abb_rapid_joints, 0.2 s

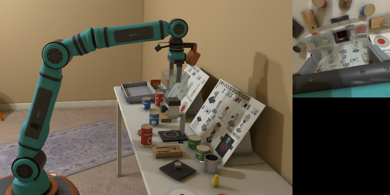R joints 32 13 68 0 99 -10, 667 -381 308, 0 0 -100, 37 93 0, 104. Camera -195 -1412 644, 54 78 -31, 83 -56 3
MoveAbsJ [32.2,13.0,68.4,0.2,98.6,-10.4], vmax, fine, tool0;
g_MoveTo 103.7;

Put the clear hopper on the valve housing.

MoveAbsJ [32.2,12.6,70.4,0.2,97.0,-10.4], vmax, fine, tool0;
g_MoveTo 93.7;
